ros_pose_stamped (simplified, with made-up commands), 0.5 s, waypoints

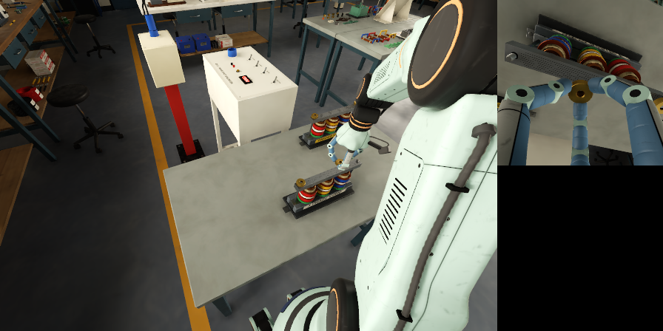R 330 -290 198, 0 1 -100, 17 98 1, 22, tips 0 -19 146, 17 9 146, -16 9 145. Base. Camera 43 178 709, 59 -27 -76, -42 -91 0
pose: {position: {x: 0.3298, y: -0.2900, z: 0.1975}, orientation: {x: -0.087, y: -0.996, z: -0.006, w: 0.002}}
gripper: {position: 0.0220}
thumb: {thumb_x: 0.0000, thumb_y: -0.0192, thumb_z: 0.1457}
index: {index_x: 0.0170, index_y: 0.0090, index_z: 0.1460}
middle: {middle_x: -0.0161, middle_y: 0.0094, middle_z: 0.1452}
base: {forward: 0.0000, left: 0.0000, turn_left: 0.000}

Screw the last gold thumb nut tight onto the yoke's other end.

pose: {position: {x: 0.3394, y: -0.3607, z: 0.1965}, orientation: {x: 0.095, y: -0.995, z: -0.003, w: 0.000}}
gripper: {position: 0.0075}
thumb: {thumb_x: 0.0000, thumb_y: -0.0081, thumb_z: 0.1406}
index: {index_x: 0.0016, index_y: -0.0006, index_z: 0.1370}
middle: {middle_x: -0.0025, middle_y: 0.0030, middle_z: 0.1382}
base: {forward: 0.0004, left: 0.0005, turn_left: 0.001}
